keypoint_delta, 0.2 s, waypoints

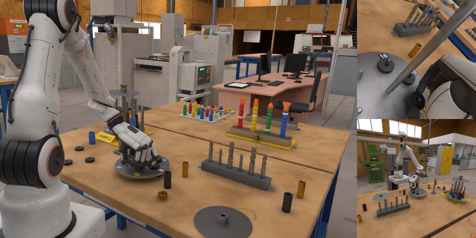R -140 499 1016, 0 100 0, 97 0 -23, 18, tips 24 40 154, 25 93 156, 9 64 89, -14 61 79, -31 59 72. Base. Camera 539, 1 28 96, 100 -3 0

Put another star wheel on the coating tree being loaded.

R500505499514499497485499504t501510497i502490496m500499501r500500500l501500500 B500500500
